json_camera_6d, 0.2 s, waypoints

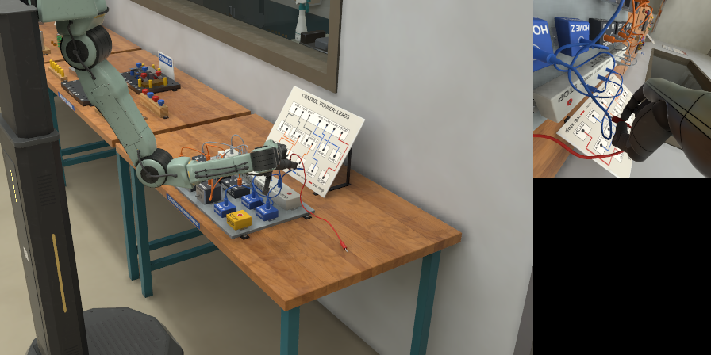R 83 -51 2172, 74 11 66, -59 -34 73, 0, tips 24 46 128, 24 70 131, 8 54 75, -13 52 67. Base. Camera 1078, 1 -90 -44
{"arm": {"position": [0.083, -0.051, 2.172], "rotation": [-0.306, 0.932, 0.192, -0.593, -0.344, 0.728], "gripper": 0.000, "thumb": [0.024, 0.046, 0.128], "index": [0.024, 0.070, 0.131], "middle": [0.008, 0.054, 0.075], "ring": [-0.013, 0.052, 0.067]}, "base": [0.000, 0.000, 0.000]}

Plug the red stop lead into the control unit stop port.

{"arm": {"position": [0.083, -0.030, 2.183], "rotation": [-0.283, 0.939, 0.196, -0.593, -0.331, 0.734], "gripper": 0.001, "thumb": [0.025, 0.054, 0.124], "index": [0.025, 0.065, 0.128], "middle": [0.008, 0.054, 0.075], "ring": [-0.013, 0.052, 0.067]}, "base": [0.000, 0.000, 0.000]}
